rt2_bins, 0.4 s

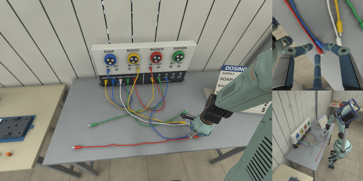R 273 -125 52, 1 0 -100, 53 -85 0, 30, tips 0 -23 147, 20 12 146, -20 11 147. Base. Head -6 49. Camera 50 202 676, 66 -7 -75, -10 -99 0

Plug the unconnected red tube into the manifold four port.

0 121 106 127 128 130 95 200 128 128 128 128 128 128 128 128 128 128 128 128 128 128
